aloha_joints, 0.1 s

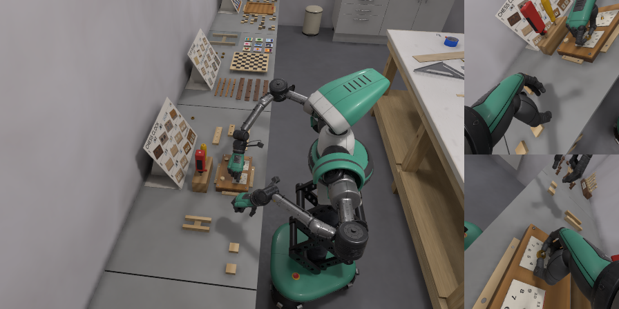R joints 101 36 -112 101 112 -38 -35, 448 -2 904, 1 0 -100, 7 100 0, 8, tips 18 31 106, 18 62 108, 7 45 63, -10 42 56, -22 41 51. L joints 53 99 -50 137 81 -49 20, 391 267 994, 0 0 -100, -91 42 0, 44, tips 15 -17 124, 24 -77 125, 7 -77 125, -10 -40 66, -21 -39 59. Torso joints 270. Base. Camera 334 1166 2155, 9 -73 -68, -99 -13 1
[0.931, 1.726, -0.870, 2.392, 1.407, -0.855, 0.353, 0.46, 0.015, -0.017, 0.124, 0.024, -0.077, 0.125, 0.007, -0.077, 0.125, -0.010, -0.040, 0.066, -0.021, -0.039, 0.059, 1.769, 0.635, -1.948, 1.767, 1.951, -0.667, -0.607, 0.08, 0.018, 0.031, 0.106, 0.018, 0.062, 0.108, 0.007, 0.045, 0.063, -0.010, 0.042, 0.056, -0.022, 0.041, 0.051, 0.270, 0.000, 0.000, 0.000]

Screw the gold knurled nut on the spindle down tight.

[0.931, 1.725, -0.870, 2.392, 1.406, -0.855, 0.354, 0.46, 0.015, -0.018, 0.124, 0.024, -0.076, 0.125, 0.007, -0.077, 0.125, -0.010, -0.040, 0.065, -0.021, -0.039, 0.060, 1.835, 0.639, -2.024, 1.832, 1.823, -0.575, -0.360, 0.00, 0.019, 0.038, 0.103, 0.020, 0.054, 0.104, 0.007, 0.045, 0.062, -0.010, 0.042, 0.057, -0.021, 0.041, 0.052, 0.270, 0.000, 0.000, 0.000]
